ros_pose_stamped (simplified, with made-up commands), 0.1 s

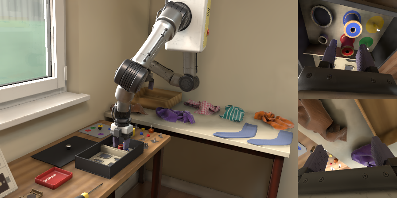R 291 -312 198, 0 0 -100, -62 -78 -1, 94. L 238 292 52, 0 0 -100, -98 21 0, 44. Base. Camera -171 1535 638, 22 -94 -26, -97 -24 6
right_pose: {position: {x: 0.2906, y: -0.3123, z: 0.1975}, orientation: {x: -0.944, y: 0.329, z: -0.001, w: 0.003}}
right_gripper: {position: 0.0940}
left_pose: {position: {x: 0.2381, y: 0.2925, z: 0.0518}, orientation: {x: 0.630, y: -0.777, z: 0.000, w: 0.000}}
left_gripper: {position: 0.0436}
base: {forward: 0.0000, left: 0.0000, turn_left: 0.000}

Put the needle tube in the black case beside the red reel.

right_pose: {position: {x: 0.2908, y: -0.3124, z: 0.1972}, orientation: {x: -0.944, y: 0.329, z: -0.001, w: 0.003}}
left_pose: {position: {x: 0.2381, y: 0.2925, z: 0.0593}, orientation: {x: 0.630, y: -0.776, z: 0.000, w: 0.000}}
base: {forward: 0.0001, left: 0.0000, turn_left: 0.000}
